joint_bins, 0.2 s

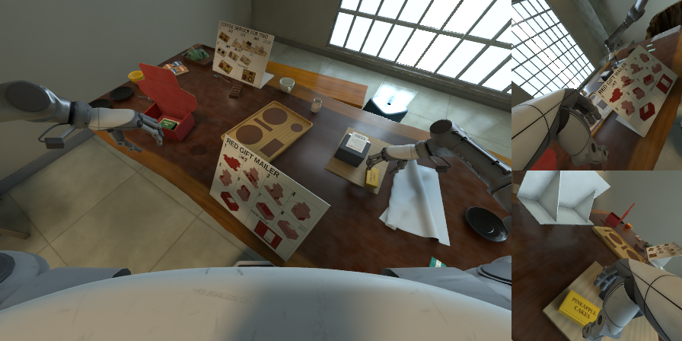R joints 22 64 -27 71 106 -67 -77, 554 -538 91, 0 0 -100, 39 92 0, 72, tips 11 7 134, 26 94 135, 7 95 135, -11 43 72. L joints 45 98 -56 128 122 -33 -42, 492 329 323, 7 -16 -99, -42 89 -17, 49, tips 13 -18 134, 25 -83 136, 7 -83 135, -12 -84 131. Torso joints 819. Base. Head 0 57. Camera 123 0 754, 54 0 -84, 0 -100 0

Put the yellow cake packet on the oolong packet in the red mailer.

130 116 126 110 124 129 115 176 128 128 128 128 128 128 128 128 128 128 128 128 128 128 128 128 128 128 128 120 128 128 128 128 128 128 128 128 128 128 128 128 128 128 128 128 128 128
